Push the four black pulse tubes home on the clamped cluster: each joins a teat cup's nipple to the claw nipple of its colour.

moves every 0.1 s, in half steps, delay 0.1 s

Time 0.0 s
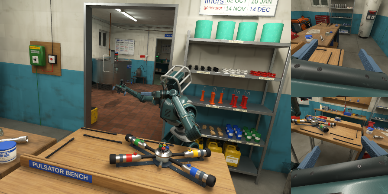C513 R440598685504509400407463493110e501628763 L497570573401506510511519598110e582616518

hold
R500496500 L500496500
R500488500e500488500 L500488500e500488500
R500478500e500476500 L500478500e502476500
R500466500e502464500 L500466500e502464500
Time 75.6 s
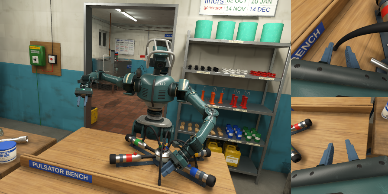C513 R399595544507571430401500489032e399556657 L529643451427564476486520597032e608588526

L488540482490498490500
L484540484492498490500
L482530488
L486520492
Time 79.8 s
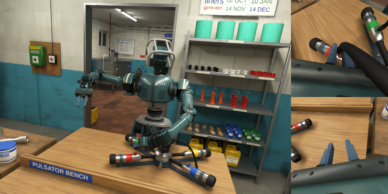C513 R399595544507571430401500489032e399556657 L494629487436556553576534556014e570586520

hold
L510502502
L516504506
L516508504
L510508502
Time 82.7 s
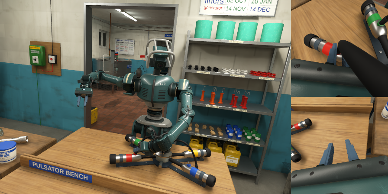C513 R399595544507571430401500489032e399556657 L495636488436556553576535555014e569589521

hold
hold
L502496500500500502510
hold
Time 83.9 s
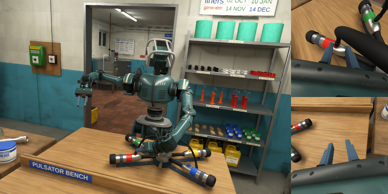C513 R399595544507571430401500489032e399556657 L502633483436556553576534556032e570587520

L540422454506484488500
L524408460508482486500
L514402470508480484500
L502400486508480484500
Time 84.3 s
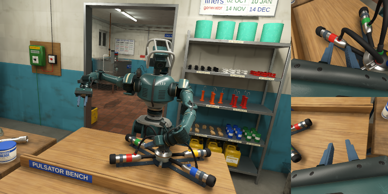C513 R399595544507571430401500489032e399556657 L511617473435558549572526565032e570577518

L504404502508480486500
L510418522508482490500e588460498
L522442540508484490500e602474508
L536470558508484490500e616492518
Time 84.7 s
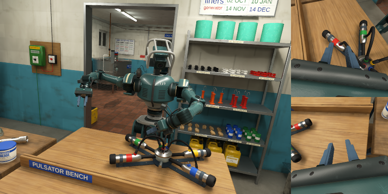C513 R399595544507571430401500489032e399556657 L512597473434562542564516575032e583567517

L546490570508482490500e622500529
L554510580508480490500e620502537
L556518584510480488500
L558528584510478488500
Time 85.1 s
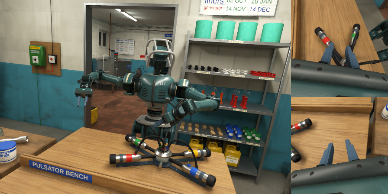C513 R399595544508571430401500489032e399556657 L521594487434565537554507584032e608566522

L558538582510478490500
L558544582510478490500
L556546580510478490500
L556548578510478490500
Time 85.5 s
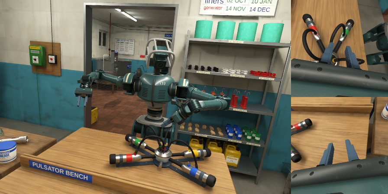C513 R399595544508571430401500489032e399556657 L533601505433568530539498592032e628567535

L554552578510478490500
L552556576510478492500
L548560572510478492500
L546566570510478492500
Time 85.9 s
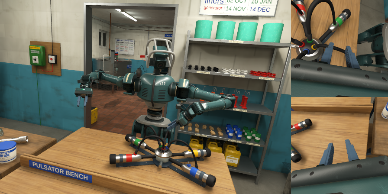C513 R399595544508571430401500489032e399556657 L544612521433570523523489597032e643568551

L540570566508476494500
L534574560508478494500
L524574552508482494500
L512570540506488496500
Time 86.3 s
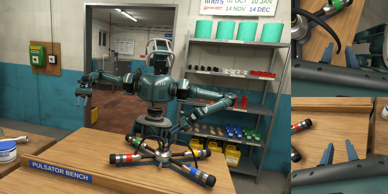C513 R399595544507571430401500489032e399556657 L552626535433572516505483598032e651568565

L502562528502494498500
L496550516
L494536508
L496522504
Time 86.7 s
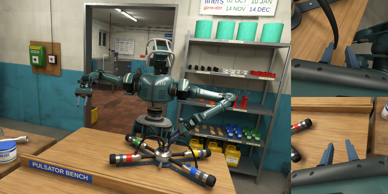C513 R399595544507571430401500489032e399556657 L553639542433573514499480598032e651570567

hold
hold
hold
L496518496498500494500
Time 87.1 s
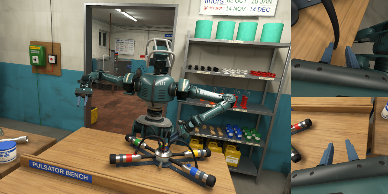C513 R399595544507571430401500489032e399556657 L553642542433573514499480598032e650571565

L492538494494500490500
L484546496494502490500
L482542500494502490500e478516460
L484532502
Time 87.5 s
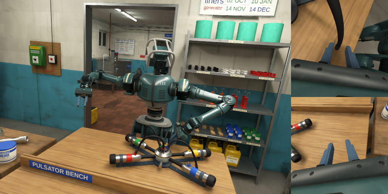C513 R399595544507571430401500489032e399556657 L551648541437577513499483599032e648574561

L488522502
L494512502
hold
hold
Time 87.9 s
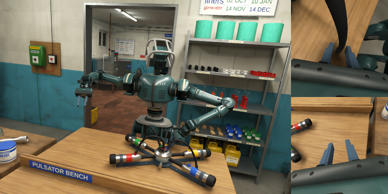C513 R399595544507571430401500489032e399556657 L548654542439578512499484599032e645576556

L500500500500500500468
hold
hold
hold
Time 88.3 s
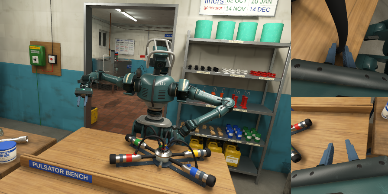C513 R399595544507571430401500489032e399556657 L548654542439578512499484599015e645576556

hold
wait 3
L502480498
L506456494500502500500
L514436486500510496500
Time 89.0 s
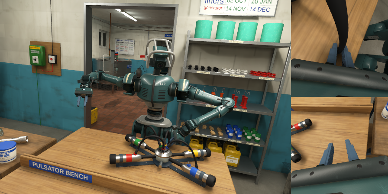C513 R399595544507571430401500489032e399556657 L548652541439578512499484599014e646575556

L524428478500518490500
L538430470502526488500
L554438462502530486500
L562450450504534488500
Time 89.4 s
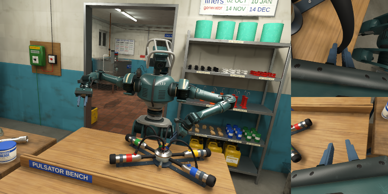C513 R399595544507571430401500489032e399556657 L554638537446582518509484598014e648571559

L562464440504534488500
L554478434506532490500
L544488434506528490500
L532498444504520494500
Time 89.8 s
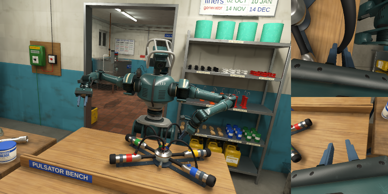C513 R399595544507571430401500489032e399556657 L566630526459585532530480593014e646569555

L520504456502512496500
L512508472
L506508484
L502506492
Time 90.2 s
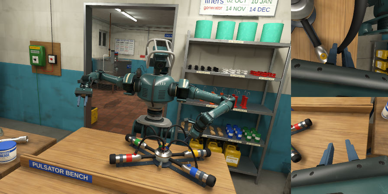C513 R399595544507571430401500489032e399556657 L571630516465586538539476589014e642570549

hold
hold
hold
L496498476e488496484
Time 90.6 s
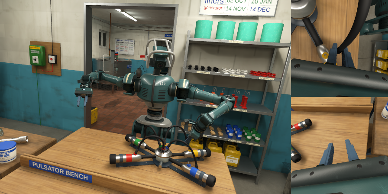C513 R399595544507571430401500489032e399556657 L572630515465586538539476589014e641570549

L494496454e476492468
L496500452e474498468
L500506466
R500498500 L502508484
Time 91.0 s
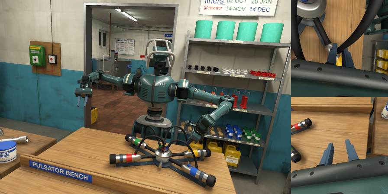C513 R399595543507571430401500489032e399557657 L571630507465586538539476589014e638569544

L504508496
L504508500
L504510502
L504512502
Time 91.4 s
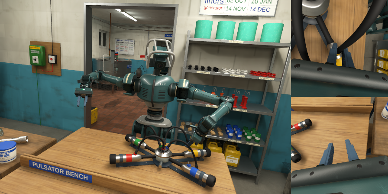C513 R399595544507571430401500489032e399557657 L572632506465586538539476589014e637570543

L506514502
L506516502498502498500
L506516502
L506516502
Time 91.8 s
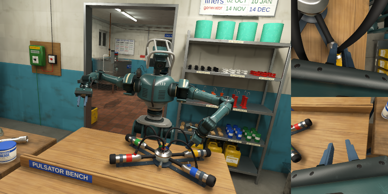C513 R399595544507571430401500489032e399557657 L573634507466586538540477589014e637571543

hold
hold
hold
L508522502
L512534504500500496500
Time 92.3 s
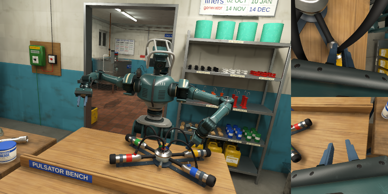C513 R399595544508571430401500489032e399557657 L573635507466586538540477589014e637571543

L516542504500500494500
R502500496500500500500 L518546504
L516542504500500494500
L514538504
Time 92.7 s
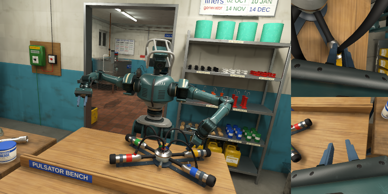C513 R398595544508571430401500489032e399556657 L573636507466586537540477589014e637571543

L510528502500500496500
L506518502502500500500
L502506500502498502500
L498496500502498502500
